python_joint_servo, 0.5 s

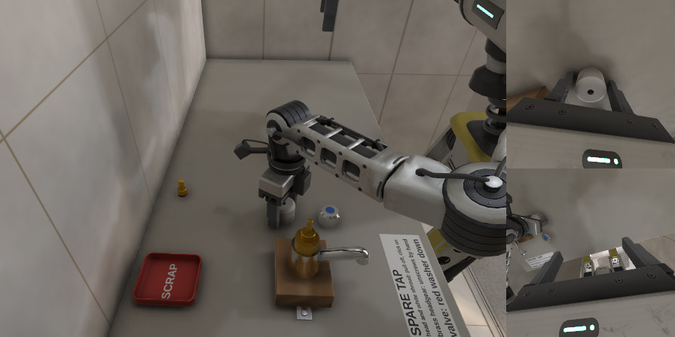R joints 118 12 -89 85 117 -99 75, 402 2 322, 0 0 -100, 0 -100 0, 110. L joints 62 48 -72 94 72 -88 -163, 459 248 15, -1 0 -100, -45 -89 0, 63. Torso joints 435. Base. Camera 463 725 526, 9 -76 -64, -99 -12 0
right.servo_j([2.063, 0.218, -1.561, 1.482, 2.042, -1.722, 1.305])
right.gripper.move(0.110)
left.servo_j([1.076, 0.846, -1.265, 1.648, 1.251, -1.528, -2.847])
left.gripper.move(0.063)
torso.move(0.435)
base.move(0.000, 0.000, 0.000)

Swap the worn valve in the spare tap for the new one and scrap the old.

left.servo_j([1.118, 0.861, -1.235, 1.684, 1.287, -1.592, -2.792])
